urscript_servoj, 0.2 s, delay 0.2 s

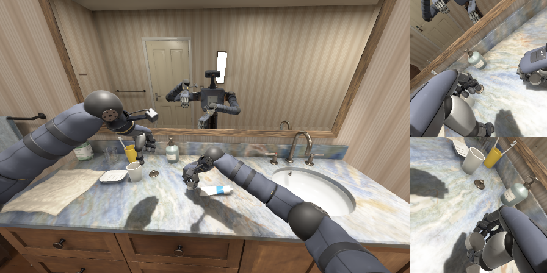R joints 71 7 -63 72 61 -66 6, 619 94 975, 1 5 -100, 63 78 5, 29, tips 15 25 124, 21 69 126, 4 68 125, -12 62 122, -28 64 109. L joints 92 50 -59 105 70 -97 48, 554 235 1169, 0 -2 -100, -100 1 0, 65, tips 15 -7 124, 21 -86 126, 4 -87 125, -12 -87 122, -27 -89 109. Torso joints 686. Camera 143 5 1431, 91 4 -41, 5 -100 0
servoj([1.2434, 0.1293, -1.1069, 1.2638, 1.0725, -1.1548, 0.1117]) # right
rq_move(179) # right
set_thumb([0.015, 0.025, 0.124]) # right
set_index([0.021, 0.069, 0.126]) # right
set_middle([0.004, 0.068, 0.125]) # right
set_ring([-0.012, 0.062, 0.122]) # right
set_little([-0.028, 0.064, 0.109]) # right
servoj([1.5978, 0.8798, -1.0280, 1.8367, 1.2287, -1.6913, 0.8313]) # left
rq_move(83) # left
set_thumb([0.015, -0.007, 0.124]) # left
set_index([0.021, -0.086, 0.126]) # left
set_middle([0.004, -0.087, 0.125]) # left
set_ring([-0.012, -0.087, 0.122]) # left
set_little([-0.027, -0.089, 0.109]) # left
set_torso([0.686])

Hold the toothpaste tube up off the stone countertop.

servoj([1.2102, 0.3463, -0.9661, 1.4152, 1.2577, -1.1827, -0.0427]) # right
rq_move(220) # right
set_thumb([0.016, 0.037, 0.121]) # right
set_index([0.021, 0.060, 0.124]) # right
set_middle([0.004, 0.066, 0.124]) # right
set_little([-0.028, 0.065, 0.109]) # right
servoj([1.5789, 0.6707, -1.1057, 1.7628, 1.1304, -1.6416, 0.9584]) # left
rq_move(108) # left
set_thumb([0.015, -0.015, 0.125]) # left
set_index([0.021, -0.082, 0.126]) # left
set_middle([0.004, -0.084, 0.125]) # left
set_ring([-0.012, -0.083, 0.122]) # left
set_little([-0.027, -0.085, 0.110]) # left
